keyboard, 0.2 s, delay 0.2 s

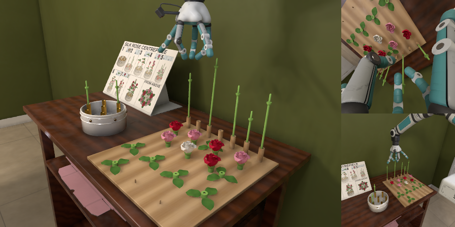R 65 121 787, -1 100 -7, 78 5 62, 28, tips 0 -22 146, 106 -34 136, 13 18 147, -13 18 146, -112 -36 129. Base. Camera 418, 1 37 93, 100 -3 0

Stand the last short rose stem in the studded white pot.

> d49 r4 s27 i1 q9
